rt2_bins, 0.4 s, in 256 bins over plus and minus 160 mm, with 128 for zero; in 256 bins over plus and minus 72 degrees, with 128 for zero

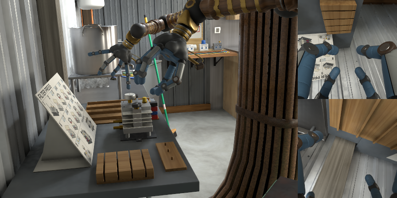R 581 -505 198, 57 -29 -77, 67 71 22, 150, tips 0 -85 179, 146 0 157, 0 85 179, -146 0 157. L 709 248 279, 64 -1 -77, -35 89 -30, 64, tips 0 43 179, 41 0 178, 0 -41 179, -41 0 178. Base. Camera 1141 1104 484, -43 -86 -25, -89 46 -4

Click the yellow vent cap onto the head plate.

0 128 129 128 128 128 128 60 128 128 128 128 128 128 128 128 128 128 128 128 138 199 128 128 128 136 164 128 128 128 128 128 128 128 128 128 128 128 128 128 128 128
